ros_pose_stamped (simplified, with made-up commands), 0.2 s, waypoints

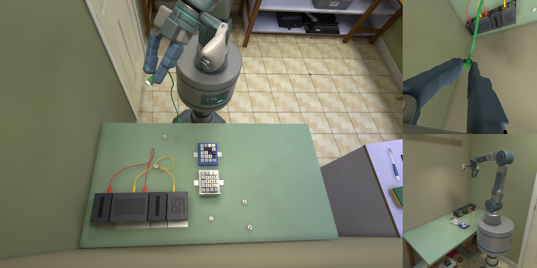R 395 -283 609, 37 -58 -72, 82 57 -4, 15. Base. Camera 762 -290 1039, -40 16 -90, 25 97 6
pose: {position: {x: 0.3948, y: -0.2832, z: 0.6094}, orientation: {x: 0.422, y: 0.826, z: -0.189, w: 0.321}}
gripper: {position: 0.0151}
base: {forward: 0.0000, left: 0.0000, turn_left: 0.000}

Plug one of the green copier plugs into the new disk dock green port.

pose: {position: {x: 0.3888, y: -0.3243, z: 0.5724}, orientation: {x: 0.404, y: 0.830, z: -0.197, w: 0.329}}
gripper: {position: 0.0000}
base: {forward: -0.0001, left: 0.0000, turn_left: 0.000}
